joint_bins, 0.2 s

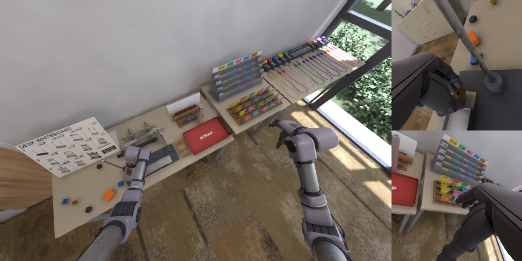R joints 8 35 117 30 -84 15, 500 -400 352, 0 0 -100, 100 0 0, 96, tips 15 -12 123, 26 105 124, 5 106 125, -16 106 122, -40 102 103. L joints 15 7 54 -9 -104 154, 350 408 48, 0 0 -100, 93 -38 0, 18, tips 15 -32 124, 22 -64 125, 5 -65 125, -11 -40 63, -27 -37 57. Torso joints 597. Base. Head 0 63. Camera 223 0 950, 45 0 -89, 0 -100 0

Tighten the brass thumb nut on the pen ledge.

128 127 128 128 128 128 255 128 128 128 128 128 128 128 128 128 128 128 128 128 128 128 107 120 152 85 153 64 8 128 130 129 128 128 128 128 128 129 128 128 127 128 128 127 128 128 128 128 128 128
